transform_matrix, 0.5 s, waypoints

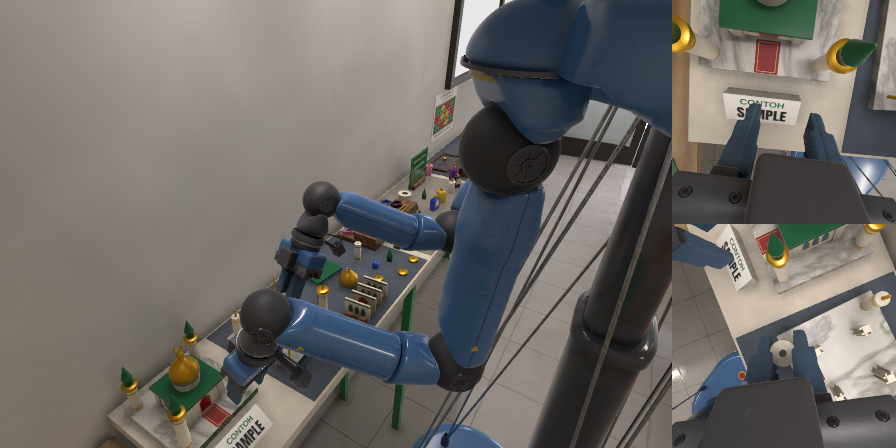R 443 238 185, 11 47 -87, 97 -23 0, 19. L 406 401 123, 34 -2 -94, -6 -100 0, 43. Base. Camera -12 735 754, 48 -72 -50, -84 -55 -1
right matrix: 0.198 0.974 0.110 0.443 0.851 -0.226 0.474 0.238 0.487 0.000 -0.873 0.185; gripper: 0.019
left matrix: 0.938 -0.060 0.341 0.406 -0.058 -0.998 -0.017 0.401 0.341 -0.004 -0.940 0.123; gripper: 0.043
base: 0.000 0.000 0.000

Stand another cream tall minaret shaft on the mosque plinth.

right matrix: 0.198 0.974 0.110 0.443 0.850 -0.226 0.475 0.238 0.487 -0.001 -0.873 0.109; gripper: 0.000
left matrix: 0.938 -0.060 0.340 0.406 -0.058 -0.998 -0.017 0.401 0.341 -0.004 -0.940 0.123
